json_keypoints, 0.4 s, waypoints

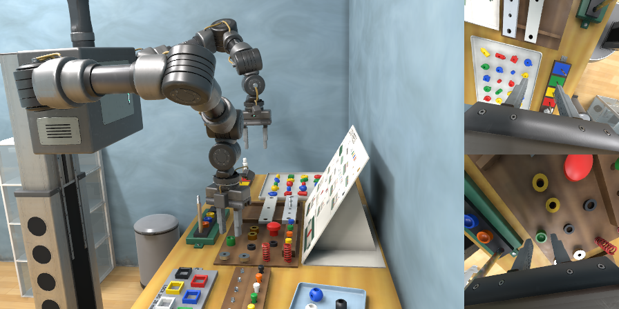R 469 -132 42, 0 0 -100, 94 -34 0, 36. L 493 278 182, 0 0 -100, -100 0 0, 54. Base. Camera 687 -1191 502, -18 96 -23, 98 17 -6
{"right": {"points": [468.6, -132.3, 162.2, 443.0, -122.4, 42.1, 495.3, -141.4, 42.3]}, "left": {"points": [493.1, 278.0, 301.8, 456.4, 278.2, 181.8, 530.0, 278.0, 181.8]}, "base": [0.0, 0.0, 0.000]}

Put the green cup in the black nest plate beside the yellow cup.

{"right": {"points": [468.5, -131.6, 143.1, 442.9, -121.6, 23.1, 495.2, -140.6, 23.2]}, "left": {"points": [493.2, 278.1, 301.7, 456.5, 278.3, 181.7, 530.1, 278.1, 181.7]}}
